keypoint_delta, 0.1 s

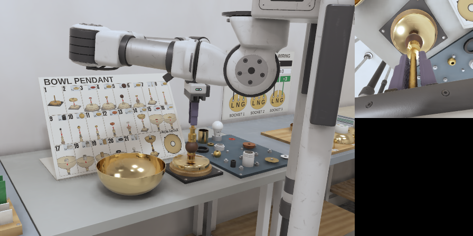R 60 265 1076, 0 100 -1, -15 1 99, 17. Base. Camera 425, 1 23 97, 100 -4 0

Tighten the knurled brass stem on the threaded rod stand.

R500500500504500519498500482
